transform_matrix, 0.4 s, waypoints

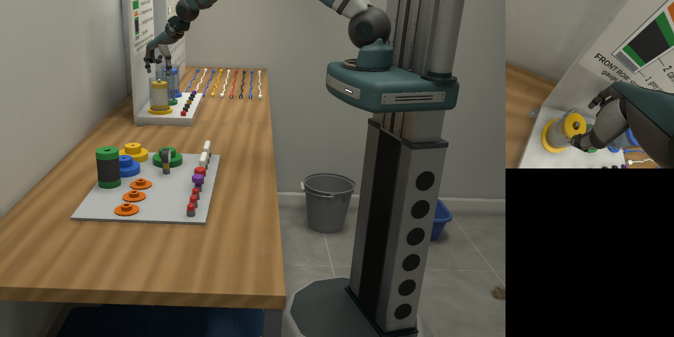R 591 -472 176, 0 -1 -100, 74 -67 0, 42, tips 16 8 124, 15 86 126, 6 44 74. Base. Camera 757 1298 518, -26 -89 -37, -96 27 3
matrix: 0.674 0.738 0.000 0.591 0.738 -0.674 -0.007 -0.472 -0.005 0.005 -1.000 0.176; gripper: 0.042; thumb: 0.016 0.008 0.124; index: 0.015 0.086 0.126; middle: 0.006 0.044 0.074
base: 0.000 0.000 0.000

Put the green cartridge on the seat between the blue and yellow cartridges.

matrix: 0.612 0.791 -0.004 0.610 0.791 -0.612 -0.003 -0.411 -0.004 -0.001 -1.000 0.185; thumb: 0.016 0.007 0.124; index: 0.015 0.087 0.126
